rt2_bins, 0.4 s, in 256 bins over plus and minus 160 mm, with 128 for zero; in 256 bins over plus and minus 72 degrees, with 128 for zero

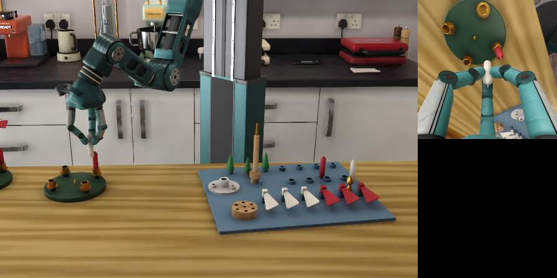R 549 93 141, -1 0 -100, -96 27 1, 9, tips 0 -12 151, 11 7 151, -11 6 151. Base. Camera 1215 1168 600, -68 -65 -35, -69 72 1

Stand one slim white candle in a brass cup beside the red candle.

0 147 73 118 128 128 125 255 128 128 128 129 127 128 128 128 128 128 128 128
